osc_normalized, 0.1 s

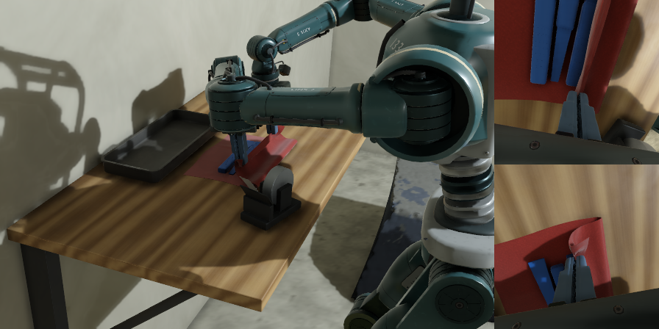R 449 -225 51, -17 0 -99, -99 1 17, 2. L 453 -29 52, -17 0 -99, -99 1 17, 2. Base. Camera -41 1168 683, 33 -83 -45, -92 -38 2

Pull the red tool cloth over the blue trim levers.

[0.060, 0.002, -0.042, 0.002, -0.005, 0.000, 0.91, 0.059, 0.004, -0.042, -0.004, -0.014, 0.000, 0.90, 0.000, 0.000, 0.000]
